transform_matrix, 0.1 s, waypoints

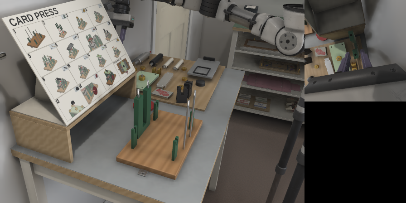R 911 64 181, 1 38 -93, 100 -1 0, 31. Base. Camera 357 1095 550, 30 -82 -48, -93 -37 4
matrix: 0.008 1.000 0.007 0.911 0.926 -0.010 0.376 0.064 0.376 0.003 -0.926 0.181; gripper: 0.031
base: 0.000 0.000 0.000

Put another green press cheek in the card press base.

matrix: 0.008 1.000 0.007 0.911 0.926 -0.010 0.376 0.064 0.377 0.003 -0.926 0.151
